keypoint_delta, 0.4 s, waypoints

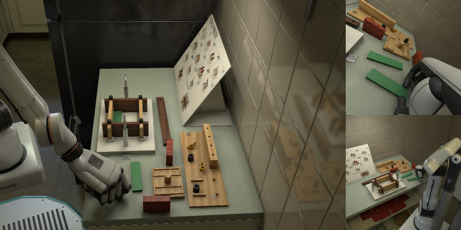R -170 952 779, 0 100 0, 97 0 -23, 11, tips 25 43 154, 26 89 156, 9 62 97, -14 57 87, -30 57 78. Base. Camera 950, 2 62 78, 100 -3 0

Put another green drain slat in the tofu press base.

R500495502512501497490501502t502519492i502481491m500500493r500502494l499502495 B500500500
